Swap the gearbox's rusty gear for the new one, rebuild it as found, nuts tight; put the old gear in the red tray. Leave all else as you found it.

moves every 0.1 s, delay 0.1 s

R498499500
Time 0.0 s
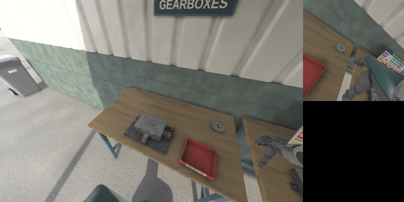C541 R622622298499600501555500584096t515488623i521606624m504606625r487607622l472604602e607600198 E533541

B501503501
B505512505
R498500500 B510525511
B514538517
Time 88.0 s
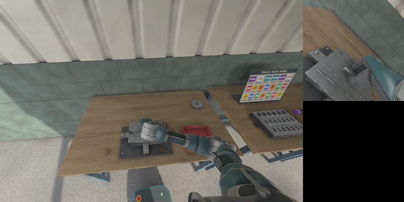C547 R486660331500600503477497597007t516540624i520563625m504561625r487562622l472557609e574618284 E492547

Rr500499500
Rr501498500
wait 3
R499497500
R499494500
R499492500
R499488499r500499500
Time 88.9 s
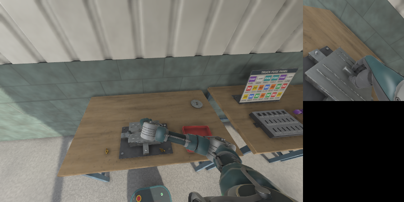C547 R486660331500600503477497597007t516540624i520563625m504561625r488561622l472557609e574618284 E492547

R499482498r500498500
R499477499r500497499
R499471499r500497499
R499471499e500492510
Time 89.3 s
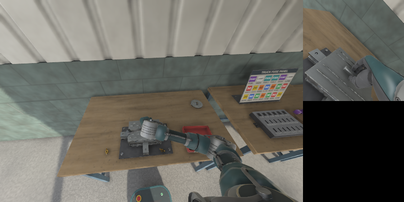C547 R487653331500600503477497597007t516540624i520563625m504561625r487560622l472557609e573616285 E492547

R498473499r500497498e500492511
R499477502e499493510
R498482515e497492511
R496489529e494491513
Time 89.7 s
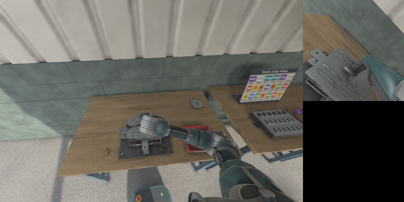C547 R486644332500600503477497597007t516540624i520563625m504561625r487559621l473557609e572613290 E492547

R495496541e491491515
R495501546e490492514
R496505546e488492514
R496506546e486493513
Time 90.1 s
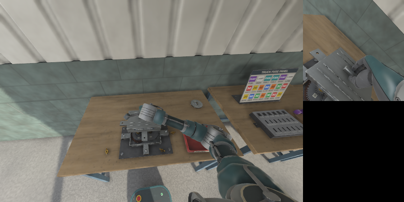C547 R485644350500600502477498597007t516540624i520563625m504561625r487559621l473557609e568610295 E492547

R495508546e483493513
R495509545e481492514
R496512545e479493513
R496513544e475493513
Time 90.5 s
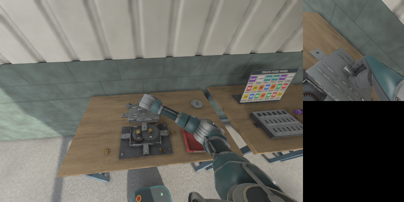C547 R483649370500600502477498597007t516540624i520563625m504561625r487559621l473557609e559607301 E492547

R496517543e472493512
R495520539e469493511
R496524530e471495508
R497524520e474497504
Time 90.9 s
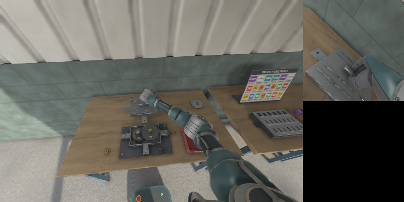C547 R482659388500600502477498597007t516540624i520563625m503561625r487559621l473557609e547605305 E492547

R499519509e482500501
R499511501e490501500
R500506497e494501500
R500503498e495500500
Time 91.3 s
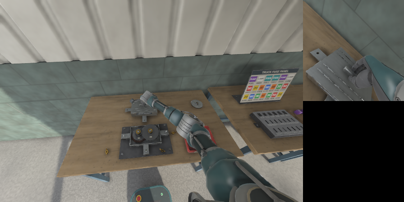C547 R481667392499600503477497597007t516540624i520563625m504561625r487559621l473557609e543605304 E492547

R499500499e495499501
Re496499502
hold
hold
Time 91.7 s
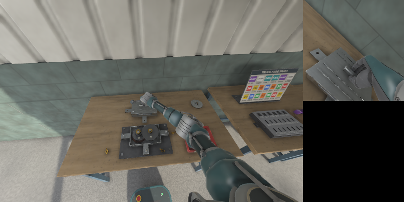C547 R481668392499600503477497597007t516540624i520563625m504561625r487559621l473557609e542606305 E492547

R499501498t503531484i500481493m501490496r500501501
Rt501511496i500493498m500497499r500500501
R500501498t500499500i500501500m500501500r500501500l500501500
Rt500499500m500501500r500501499l500502500
Rt500499500i500502500m500502500r500502499l500503500
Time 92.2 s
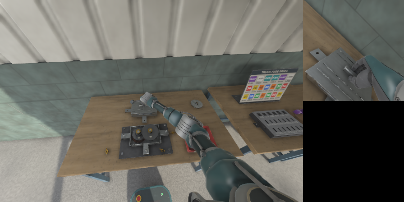C547 R481669393499600503477497597011t516538624i520565626m503562626r487560621l473557609e542606305 E492547

R500500498t500499500i500502500m500502500r500503500l500503500
R500492498t500493500i500505500m500505500r500506500l500507500
R499482496t499483500i500510500m500510500r500511501l499513500
R498474483500501500500t499481500i500514500m500514500r500516501l499516501
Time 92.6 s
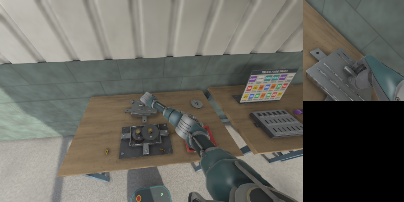C547 R481667392499600503477497597019t516534624i520569626m504566626r487565621l473563609e544605305 E492547

R497473467500502500500t499485500m500512500l500513500
R495479453500503500500i501505500m500505500r500506500l501509500e526509489
R494487446500504500500i501500500e522511487
R493493442500504500500i500498500l500503500e517514484
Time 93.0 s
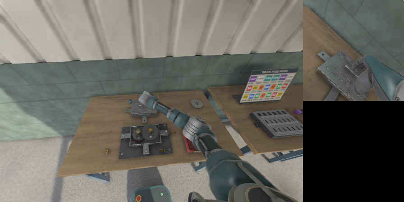C547 R480656375499600504481496598048t515516624i521580626m503578626r487579622l473580609e554609301 E492547

R493496442499504499500e513515483
R493499442499504499500e509515483
R493502442499504500500e507516482
R493504442499504500500e504516481
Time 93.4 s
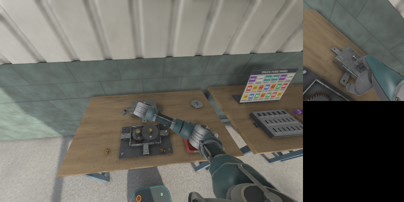C547 R478655354500600504487496599048t515515624i521579626m503578626r487578622l472581609e559616293 E492547

R494506444500503499500e501516481
R494509455500503500500e500514484
R495511467499502500500
R497507483
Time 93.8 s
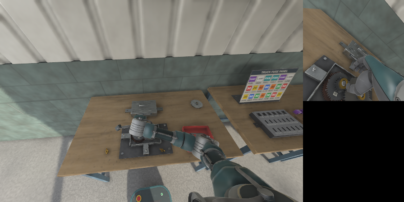C547 R476658333499600504491496600048t515515624i521579626m503578626r487578622l472581609e559622286 E492547

hold
R499500499
hold
hold
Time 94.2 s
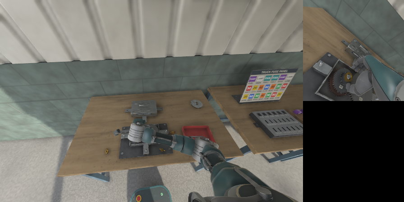C547 R475660331500600503492497600048t515515624i521579626m503578626r487578622l472581609e559622286 E492547

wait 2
R499509498t500505500i500494500m501494500r501495500l500496500
R499516497
R499515497t500505500i500494500m500494500r500495500l500496500
R499508498t500504500i500494500m500494500r500495500l500496500
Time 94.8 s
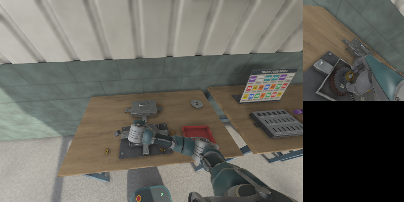C547 R475664330500600503492497600039t515519624i521574626m504573626r488574622l472577609e559623284 E492547

R499503499t500504500i500494500m500494500r500495500l500496500
Rt500504500i500493500m500494500r500495500l500496500
Rt500504500i500499499m500500499r500495500l500496500
Rt500504500i500500499m500501499r500495500l500495500
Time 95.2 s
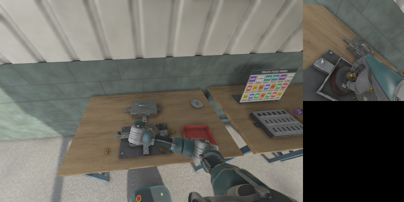C547 R475665330500600503492497600030t515524624i521569626m504568626r488568622l472573609e559624284 E492547

Rt500504500r500495500l500495500
Rt500505500r500495500l500495500
Rt500505500i501500500r500495500l500494500
Rt500504499i500497500m500498500r500502500l500499500
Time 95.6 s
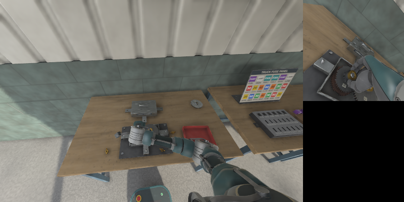C547 R475665330500600503492497600028t515528625i521570625m504570625r488562622l472567609e559624284 E492547

R500497499t501511497i500493499m500496499
R499493499t502518494i499488497m500493498
R499487499t502519494i499488497
R498482499t502520494i499487497m500492498r500499500l500499500
